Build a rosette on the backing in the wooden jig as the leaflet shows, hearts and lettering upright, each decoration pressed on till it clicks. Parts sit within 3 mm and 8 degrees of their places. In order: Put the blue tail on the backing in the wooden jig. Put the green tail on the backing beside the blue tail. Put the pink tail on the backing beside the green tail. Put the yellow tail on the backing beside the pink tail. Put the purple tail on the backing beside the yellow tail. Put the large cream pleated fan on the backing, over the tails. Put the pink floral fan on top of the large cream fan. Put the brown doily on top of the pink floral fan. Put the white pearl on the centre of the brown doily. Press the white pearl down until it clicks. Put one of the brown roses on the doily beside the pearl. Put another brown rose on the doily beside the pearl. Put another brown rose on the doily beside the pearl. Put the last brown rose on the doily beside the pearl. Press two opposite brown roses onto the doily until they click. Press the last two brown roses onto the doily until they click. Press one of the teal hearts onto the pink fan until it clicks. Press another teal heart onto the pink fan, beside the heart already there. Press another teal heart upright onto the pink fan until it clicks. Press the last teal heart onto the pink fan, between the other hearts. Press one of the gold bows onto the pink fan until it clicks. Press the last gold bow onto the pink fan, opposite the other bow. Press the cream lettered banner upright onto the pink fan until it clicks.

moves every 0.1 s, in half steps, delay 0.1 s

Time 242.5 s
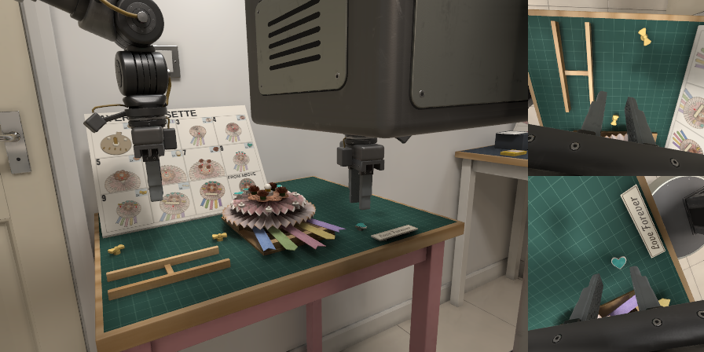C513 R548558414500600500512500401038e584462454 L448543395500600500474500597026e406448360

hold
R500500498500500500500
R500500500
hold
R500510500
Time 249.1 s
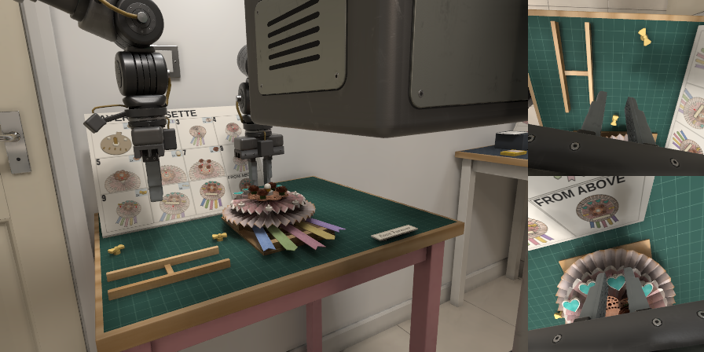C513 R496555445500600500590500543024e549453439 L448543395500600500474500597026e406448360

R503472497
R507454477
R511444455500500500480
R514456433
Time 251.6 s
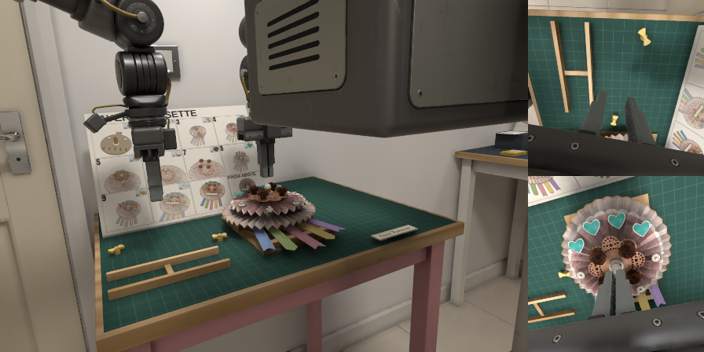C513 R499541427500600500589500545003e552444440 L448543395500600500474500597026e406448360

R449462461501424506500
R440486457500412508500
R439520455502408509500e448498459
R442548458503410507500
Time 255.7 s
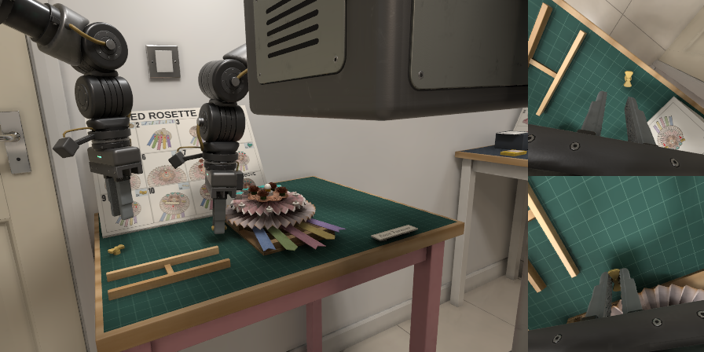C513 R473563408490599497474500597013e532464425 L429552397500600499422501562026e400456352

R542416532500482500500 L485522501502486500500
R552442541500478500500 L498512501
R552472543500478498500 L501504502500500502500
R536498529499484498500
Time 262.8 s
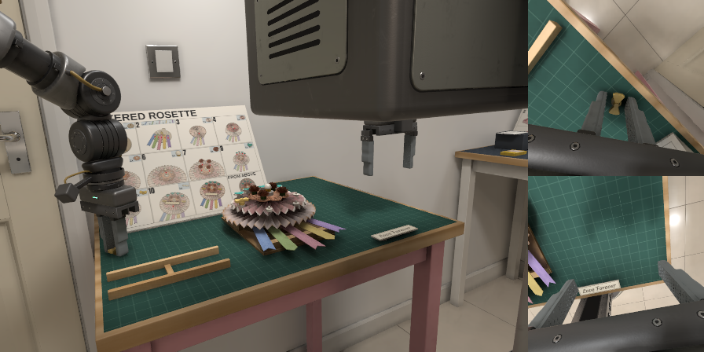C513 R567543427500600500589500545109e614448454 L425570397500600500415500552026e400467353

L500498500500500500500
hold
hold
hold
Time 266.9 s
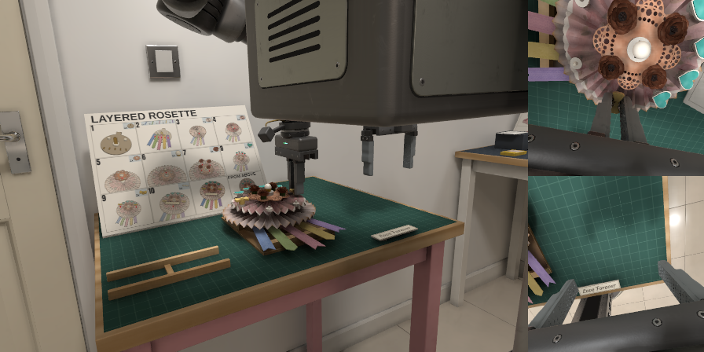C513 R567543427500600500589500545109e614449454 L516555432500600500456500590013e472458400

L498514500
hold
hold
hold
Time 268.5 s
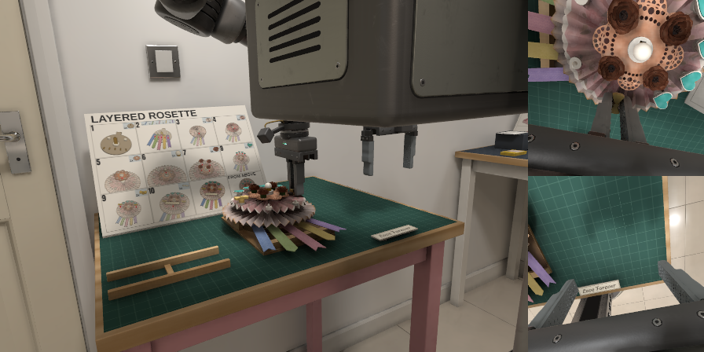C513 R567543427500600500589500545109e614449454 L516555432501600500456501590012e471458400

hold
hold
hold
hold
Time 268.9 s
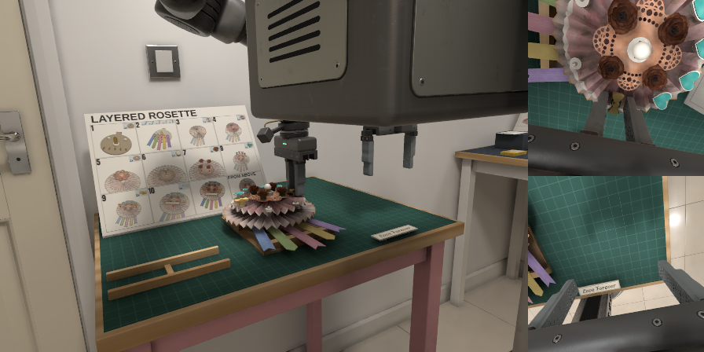C513 R567543427500600500589500545109e614449454 L516555432501600499456501590022e471458400

R499502498 L500496500
R497512485497502497500 L500480500
R494524466493502496500 L493460496
R488542438485500492500 L461444481e455448489
R483556416478500489500 L426440464500500500537e414446480
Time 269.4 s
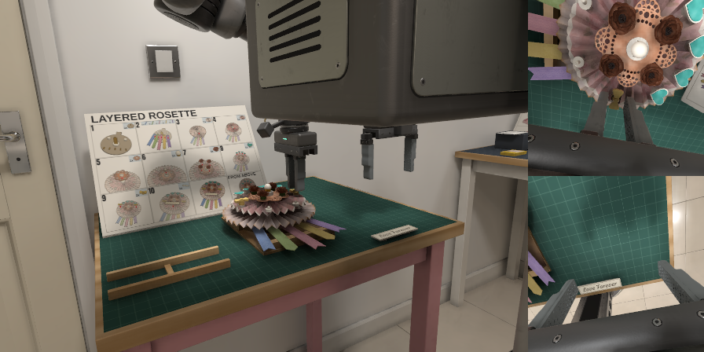C513 R566545424501600497590500544109e611451454 L515551432500600500456501590022e470455400

R480558411478500489500 L397452449e388454468
R482552420480500489500 L382468442e379464457
R489540442485500492500 L377476438
R494524464491500496500 L377476438
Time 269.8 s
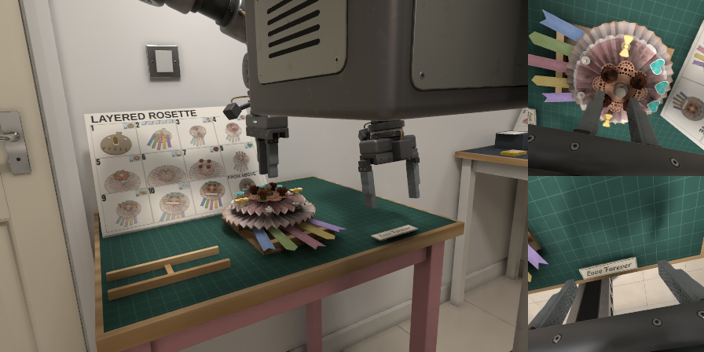C513 R563556407509598483590499544109e598463455 L497541423500600500456500590039e450445394

R498512481 L377476438
R499502494498500500500 L377478438
L375476438e397474412
L379478439e408476409
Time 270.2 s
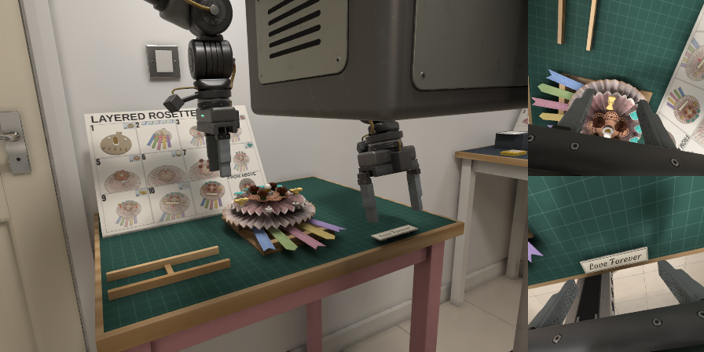C513 R562560402511597479590500544109e594467455 L472536411500600500456500590059e426441380

L392478446e422480412
L410482454
L434486466
L458492478
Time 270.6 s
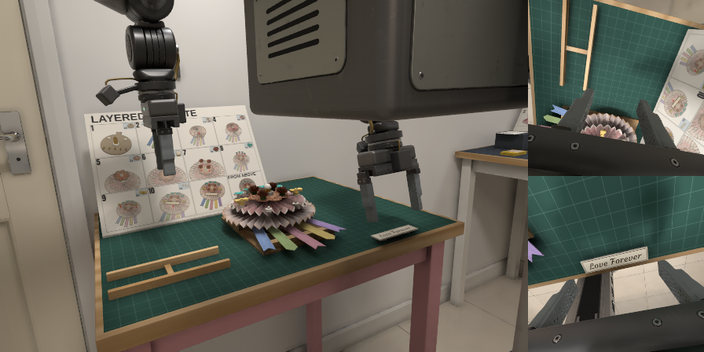C513 R562559402511597479590500544109e594467455 L450532400501600500456500590059e409437362

L479496491
hold
hold
hold
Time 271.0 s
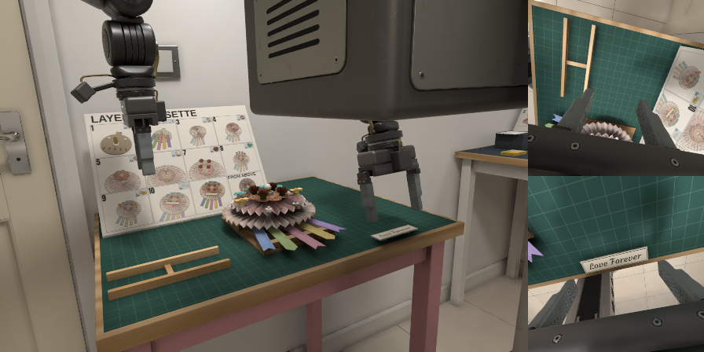C513 R562559402511597479590500544109e594467455 L444531397501600500456501590059e406437357

hold
R500518498
R500534500
R500546500
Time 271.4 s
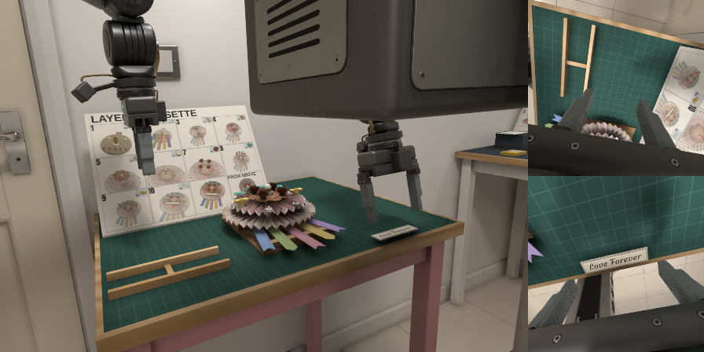C513 R562560402511597479590500544109e594468455 L444531397500600499456501590059e406437357

R500544500
R500532498
R500516500500500502500
hold
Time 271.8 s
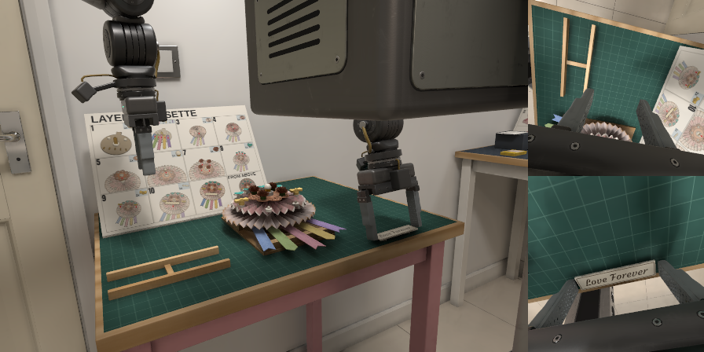C513 R562569402511597478590499544109e594475454 L444531397500600499456501590059e406437357

hold
hold
R500500500500500500483
hold
hold
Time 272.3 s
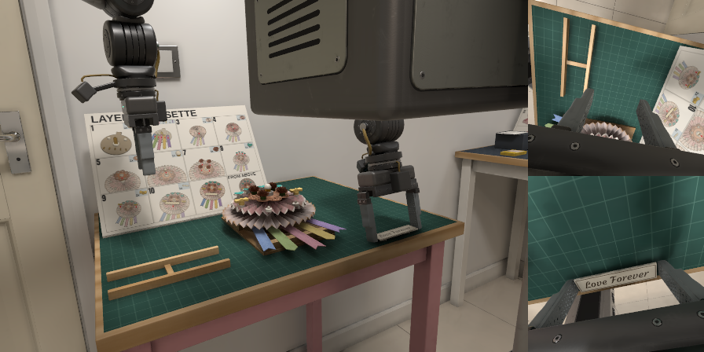C513 R562570402510597478590500544109e595476454 L444531397500600499456501590059e406437357

hold
hold
hold
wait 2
R498484500
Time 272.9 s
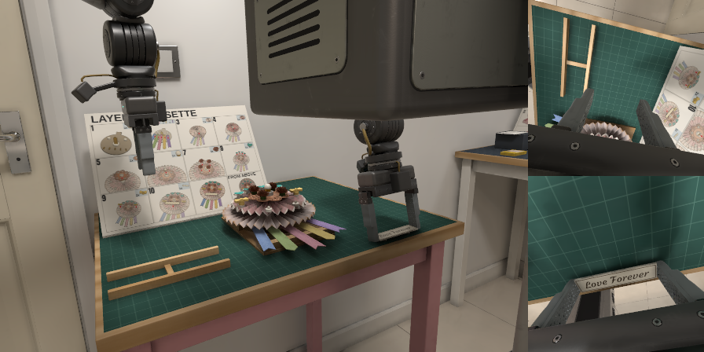C513 R562570402510597478590500544103e595476454 L444531397500600499456501590059e406437357

R489468502
R459456507e462454503
R427454512
R402456516
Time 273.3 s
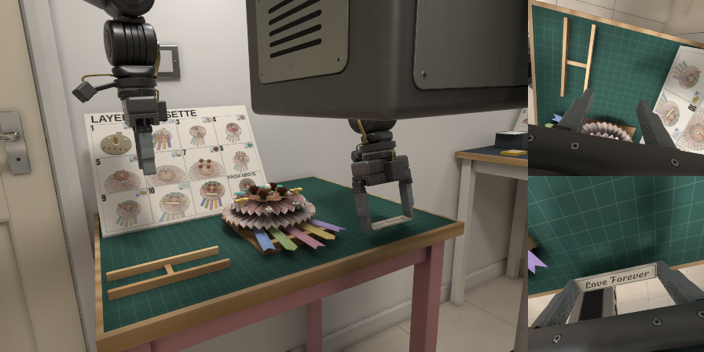C513 R557563403510597478590500544103e592471454 L444530397500600499456501590059e406437357

R389460519
R384464520
R385464518
R385464518
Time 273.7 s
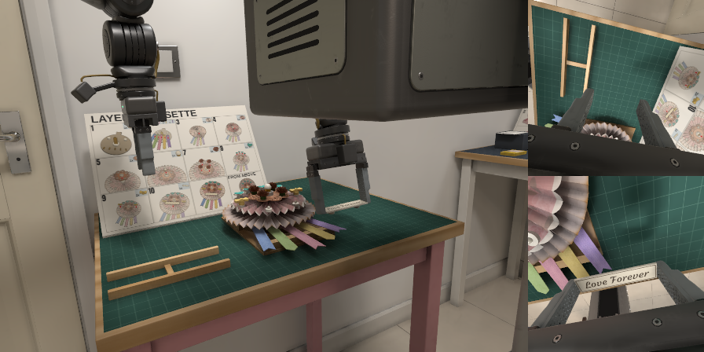C513 R534555407511597478590500544103e576463452 L444531397500600499456501590059e406437357

R391466518
R404470516502500500500
R421476512
R445482508
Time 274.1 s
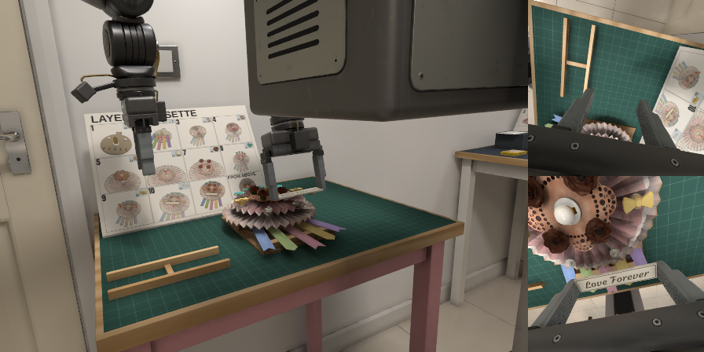C513 R513548411511597478590500544103e560458446 L444531397500600499456501590059e406437357

R466488506
R485494505
hold
hold
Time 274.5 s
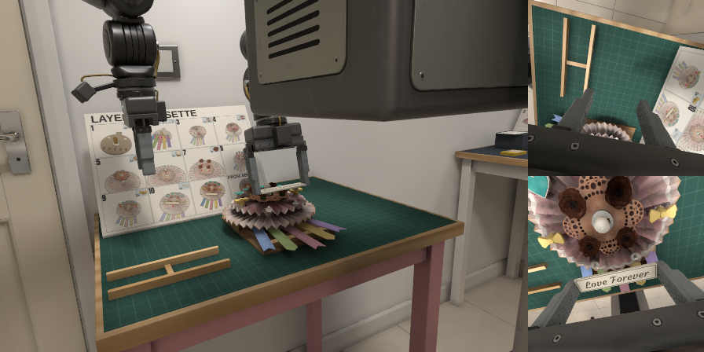C513 R507546412511597479590500544103e553456443 L444531397500600499456501590059e406437357

R502516500
R500530502500502500500
R500534502
R500524502e496510499
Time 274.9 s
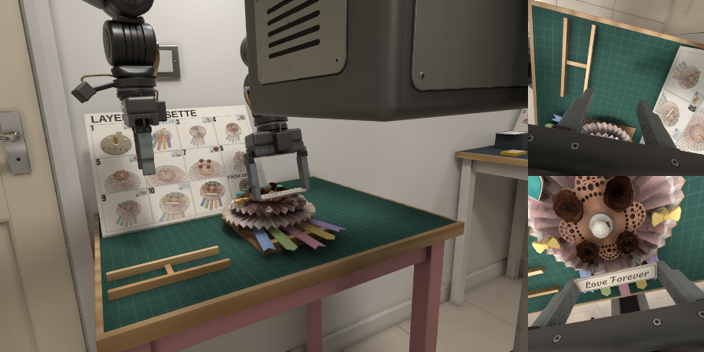C513 R507550412511597478590500543103e553458442 L444531397500600499456501590059e406437357

R500518500
R502512499
R500512498
R500514500
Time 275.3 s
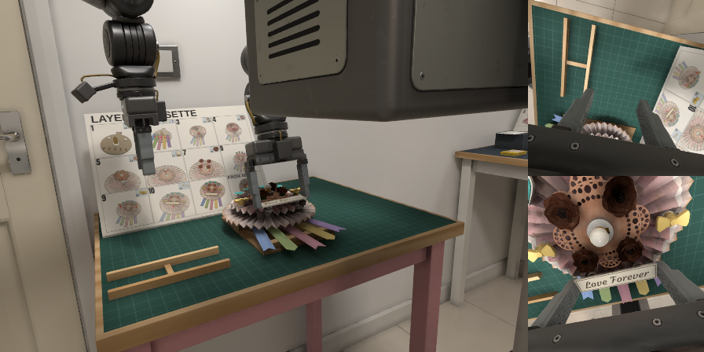C513 R507554412511597479590500543103e553460442 L444531397500600499456501590059e406437357

R500514500 L500500500
R500516500
hold
hold
hold
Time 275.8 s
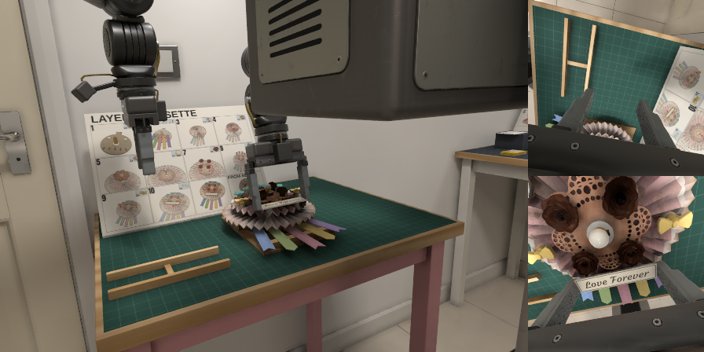C513 R507554412510597479590500543103e552461442 L444530397500600500456501590059e406437357

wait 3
R500506502
R500500502498500500510
hold
hold
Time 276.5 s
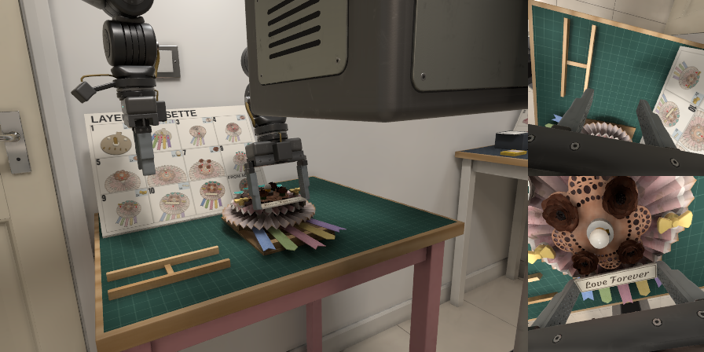C513 R507554412510597478590500543103e553460442 L444531397500600499456501590059e406437357

hold
R502496499
R502478500
R506456510502500500500
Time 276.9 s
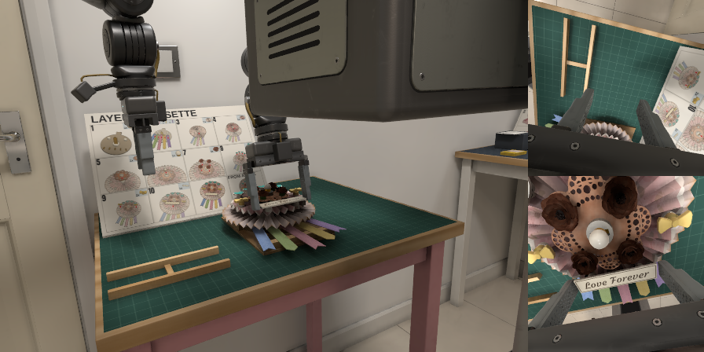C513 R507554412511597478590500543110e553461442 L444530397500600499456501590059e406437357

R519428533509500504500
R534410557515500508500e556418523
R544400576518500510500e570388518
R550400584521500509500e579390514
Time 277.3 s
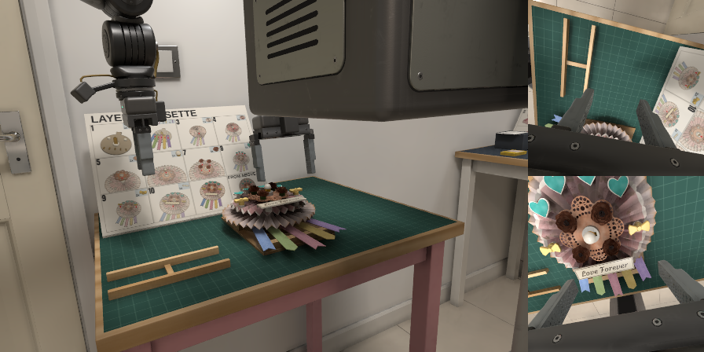C513 R511539420507599485590500543110e559450445 L444531397501600499456501590059e406437357

R549408581519500508500e576410508
R540424567515500506500
R528446548511500505500
R517464531507500504500
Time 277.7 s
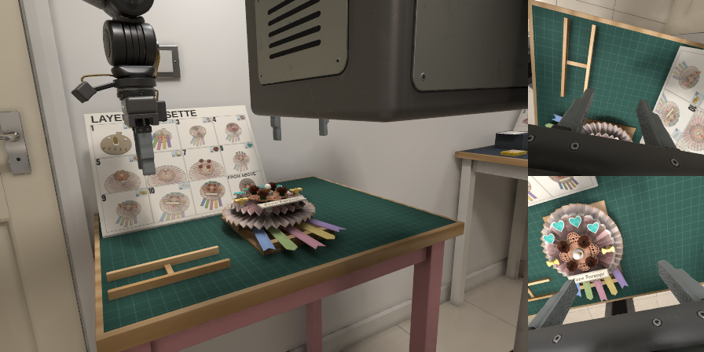C513 R520521435501600497590500543110e575431447 L444531397500600499456501590059e406437357

R508482516504500501500
hold
hold
hold
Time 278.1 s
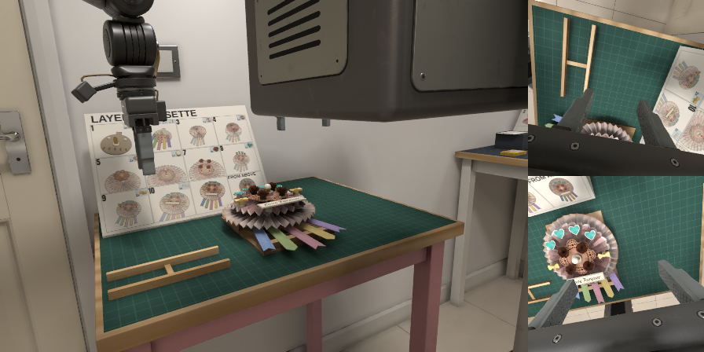C513 R522518438500600500590500543110e579427447 L444531397500600499456501590059e406437357

hold
hold
hold
hold
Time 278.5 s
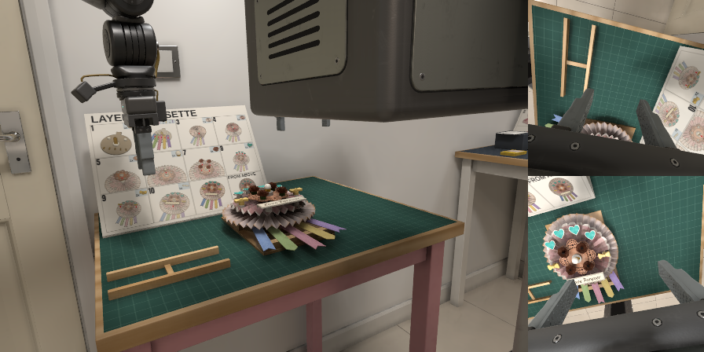C513 R522518438500600500590500543110e579427447 L444531397500600499456501590059e406437357

hold
hold
hold
hold
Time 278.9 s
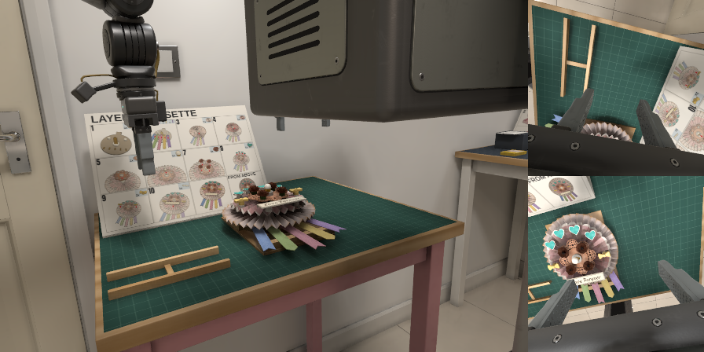C513 R522518438500600500590500543110e579427447 L444531397500600499456501590059e406437357

done
